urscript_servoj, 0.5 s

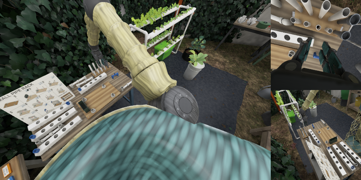R joints 113 17 -4 68 -4 -44 -6, 886 -468 167, -1 0 -100, -15 -99 0, 34. Torso joints 797. Base. Camera 93 -58 853, 34 -44 -83, -80 -60 0
servoj([1.9649, 0.2957, -0.0719, 1.1883, -0.0709, -0.7674, -0.1032])
rq_move(177)
set_torso([0.797])
set_base([0.000, 0.000, 0.0000])

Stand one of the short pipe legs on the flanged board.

servoj([1.8412, 0.2937, -0.0348, 0.9831, -0.0607, -0.8426, -0.1236])
set_base([0.000, 0.000, -0.0003])
